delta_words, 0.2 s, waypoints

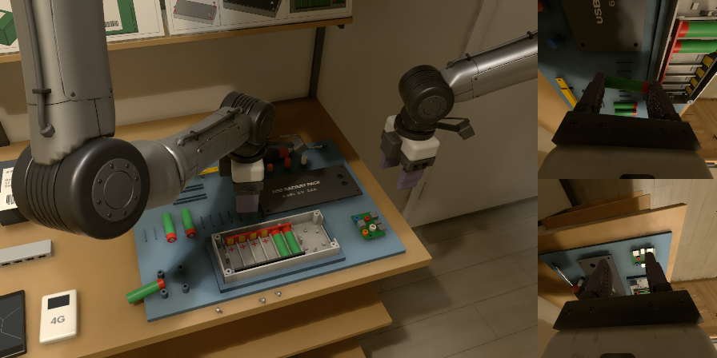R 271 564 615, 0 100 0, 32 0 -95, 51. L -18 604 589, 0 100 1, 13 1 -99, 64. Base. Camera 688, 3 69 72, 100 -4 0

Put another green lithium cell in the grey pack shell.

R away 1 L right 6 up 2 near 10 cw 20 close 10 B499499500
